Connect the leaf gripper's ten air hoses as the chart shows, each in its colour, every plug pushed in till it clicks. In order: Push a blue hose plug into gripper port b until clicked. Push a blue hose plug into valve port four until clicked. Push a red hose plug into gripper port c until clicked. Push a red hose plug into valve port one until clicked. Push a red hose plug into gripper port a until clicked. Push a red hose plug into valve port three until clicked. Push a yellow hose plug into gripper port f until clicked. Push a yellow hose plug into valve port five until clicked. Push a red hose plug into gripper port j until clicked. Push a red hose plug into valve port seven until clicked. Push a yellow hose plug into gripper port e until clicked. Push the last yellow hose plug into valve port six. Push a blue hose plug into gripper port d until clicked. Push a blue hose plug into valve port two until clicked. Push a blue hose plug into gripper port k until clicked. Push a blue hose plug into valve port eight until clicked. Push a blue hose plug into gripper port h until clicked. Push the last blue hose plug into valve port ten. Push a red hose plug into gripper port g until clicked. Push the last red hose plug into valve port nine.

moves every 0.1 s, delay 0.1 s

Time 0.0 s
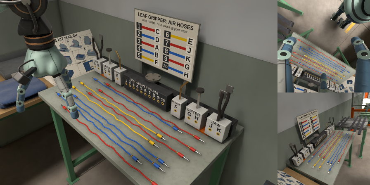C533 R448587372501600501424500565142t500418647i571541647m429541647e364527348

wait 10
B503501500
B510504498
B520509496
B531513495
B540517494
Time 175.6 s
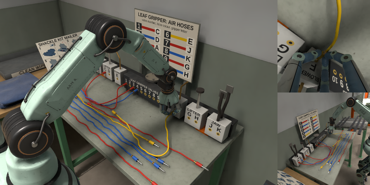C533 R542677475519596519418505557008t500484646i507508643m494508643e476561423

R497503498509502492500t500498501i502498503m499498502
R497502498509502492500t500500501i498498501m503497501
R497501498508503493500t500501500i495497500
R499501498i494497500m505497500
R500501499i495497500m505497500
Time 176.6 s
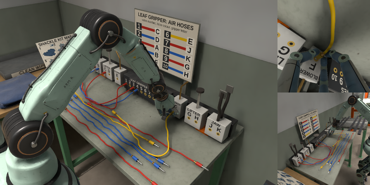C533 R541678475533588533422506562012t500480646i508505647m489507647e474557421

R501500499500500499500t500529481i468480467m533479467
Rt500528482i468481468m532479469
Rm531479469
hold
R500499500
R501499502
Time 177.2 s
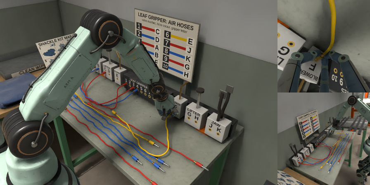C533 R541678475534588533422507562005t500483645i505504645m495506645e474557421

R503499505501501501500
R505499507501502501500
R508499508501502500500
R509499509501502500500
R511499510501502500500
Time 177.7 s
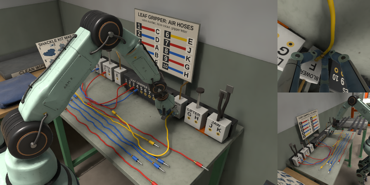C533 R541678476533588533424505564005t500483645i506504645m496506644e474558421

R512499512
R510500510501501500500
R508498508
hold
hold
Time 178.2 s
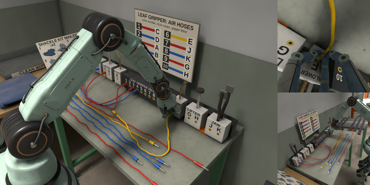C533 R544678478533589532426503567005t500484645i507504645m497506644e475560422

hold
hold
hold
R503499503
R499499499
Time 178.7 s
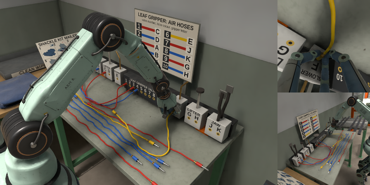C533 R544678478533589532426503567005t500483645i507504645m498506644e475560422

R498499498
Rt500527484i467481469m529479471
Rt500520489i477486480m518485482
R500498500t500506497i497498495m499497497
Rt500495501i512507501m484506503
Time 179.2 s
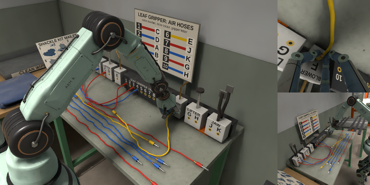C533 R543678477534588533426503567005t500483645i506504645m500507643e475559422

R499499499t500494502i514508501m483506504
R497499498t500494502i514508502m486505504
R497500497i507504501m491501502
R497499497t500499500i502501501m494499501
R496499497i499499500m497499500
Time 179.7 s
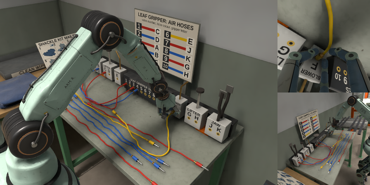C533 R542678477534588533425504566030t500477647i521512646m483513646e474558422

R497499497t500501500
hold
hold
hold
R496487497500500499500
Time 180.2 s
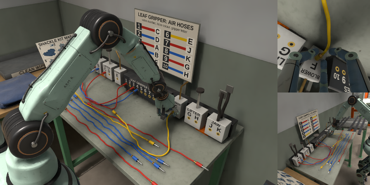C533 R541677476534588533425503566030t500477647i520512647m480512646e474557421

R489475493500498498500
R474471494498490499500
R461475499494482500500
R455484505491476500500
R454492509490472500500
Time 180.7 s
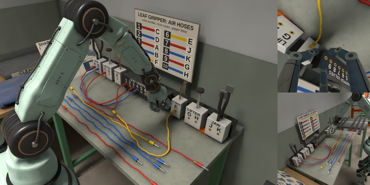C533 R528665474529589534415509551030t500477647i520512647m480512646e465547416

R455498511489471500500
R458500511489471500500
R460502511489471500500
R461502511490471500500
R462504511490471500500
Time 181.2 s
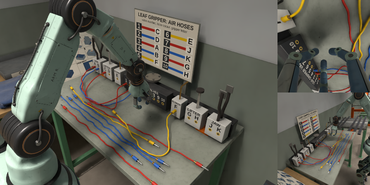C533 R504665480514595527401515497030t500477647i520512647m480512646e456543417

R462507510489471500500
R462512510489471501500
R463517510489472501500
R468525508489475502500
R474530506489479502500
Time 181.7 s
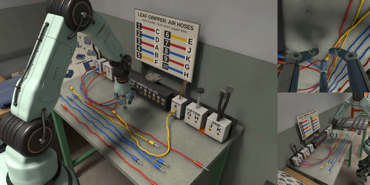C533 R484671485504599511417509445030t500477647i520512647m480512646e451545424

R482527505491485502500
R487520503494491502500
R493511501
hold
hold
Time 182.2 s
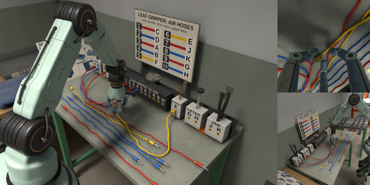C533 R476683486500600500430500429030t500477647i520512647m480512646e452553435

R500499500500500500500
R499500501
R493502505500498500500
R487504508500496500500
R486505509500496500500
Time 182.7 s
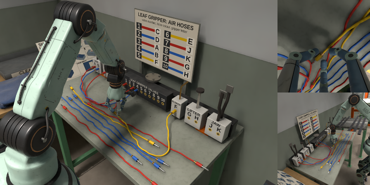C533 R474683487500600500431500428030t500477647i520512647m480512646e451554436

R489505507t500501500
R495508503500499500500t500507497i493496497m507496497
R499511501t500504500i496498500m504498500
R500510500t500504498i495497498m505497498
R500506500501500499500t500508497i490494495m510494495
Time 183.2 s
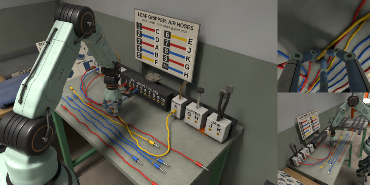C533 R470687490500600499433499425021t500482646i516509646m484509645e450556439

R499503499504500494500t500499501i502501501m502499501
R497501498507500490500t500498501i503501502m497502502
R497501499506500493500t500506497i494495497m505496497
Rt500517492i482489490m516490490
Rt500521489i477486484m522487485
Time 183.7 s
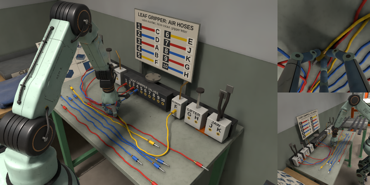C533 R470688489510599507434512426013t500483645i512508644m489507644e448554439

Ri483488488m517488488
Rt500516492i487490491m512489491
Rt500512494i491492494m507492495
hold
Rt500515493i488491492m510490493
Rt500517492i486489490m512489491
Rt500519490i484488487m514488488
R500498500
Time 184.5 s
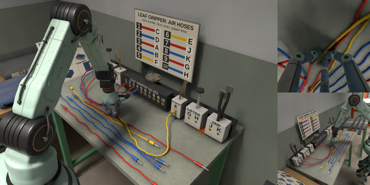C533 R470688489510599507434512426007t500485645i507507643m495507642e448554439

R500485500502500499500
R500469500504501498500t500516491i487489490m512489490
R500454499506507498500t500512494i491492494m507491494
R499444499507515499500
R498441498507521501500t500513493i490491493m509491493
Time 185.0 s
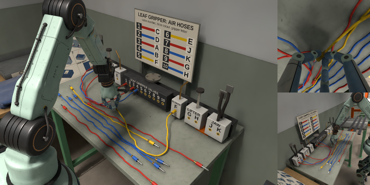C533 R470676489512598512431518430007t500485645i507507643m495507642e444546430

R497441497507525503500t500515492i487489490m511489491
R496444496507528505500t500517490i485488488m513488489
R498453499505531506500t500518490i484487487m514487488
R510484510500532507500t500519490i483487487m515487488
R522517523496531509500
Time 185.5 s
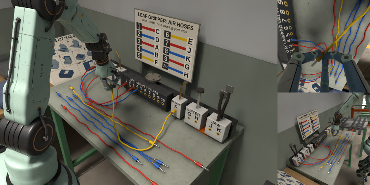C533 R468645488514597519406519473007t500485645i507507643m495507642e436534410

R528534529494531509500
R528538528493531508500
R529540528494531507500
R530541529495530506500
R529538528497526504500
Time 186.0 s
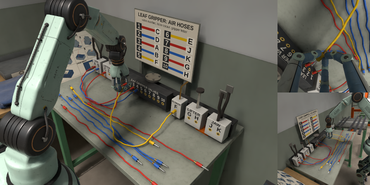C533 R481661501505600502405504530006t500485645i507507643m495507642e449551434

R527534525499520503500
R521524520501512501500
R515515515502506499500
R508507508502503499500
Rt500517491i486488489m513488489
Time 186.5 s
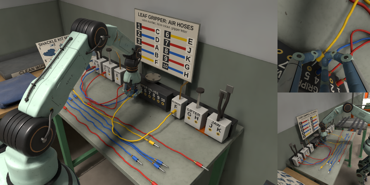C533 R494676514499600499419500559006t500485645i507507643m495507642e459571447

Rt500513494i490491493m509491493
hold
R500500500
R501500502499499500500t500514493
R502499505499498501500
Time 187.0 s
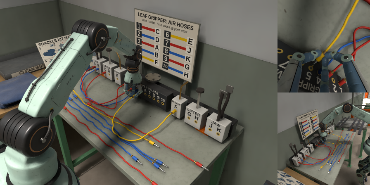C533 R495677514500600500420500560007t500485646i507507643m495507643e459571448

R503499506499498501500
R504500504
R504500503
R504500504
R504500504501500499500
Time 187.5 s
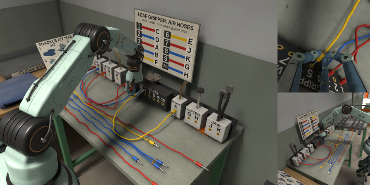C533 R496677516499600498418500558007t500485646i507507643m495507643e460575449

R503500504502500497500
R503499503505500495500
R503499503507500493500
R503499503510500490500t500515492i489490492m510490492
R503500503512500487500t500517491i486489490m512488490
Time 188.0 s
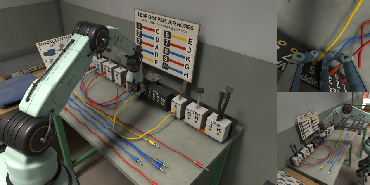C533 R498677518505600505419502558007t500485646i507507643m495508643e459572448

R503499503510499490500t500519489i483487487m514487488
R501499502505499495500t500520489m515486487
Ri482487487
hold
Rt500520489m516487487
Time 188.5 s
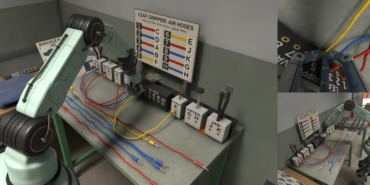C533 R499677519519597518419505558006t500485646i507507643m496508643e456566445

R501500501501500499500t500517491i486489490m513489490
R499500500502500498500t500507496i497495497m502495497
R499500499503500497500t500495500i509502502m489503502
R499501499504501496500t500492501i513504504m486505504
R498502498506501495500t500491502i514505504m487504504
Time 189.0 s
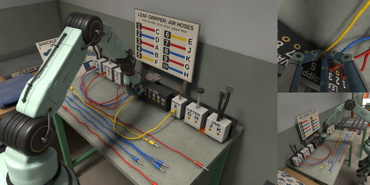C533 R499677519522595521419506558012t500483645i509508643m491508643e456564444

R498503498507501493500t500497501i509502503m495501502
R498502498508502493500t500505500i498498501m502497501
R497502498508502494500
R497502499505501496500t500506500i494497499m504497500
Rt500505500i494497499m505497500
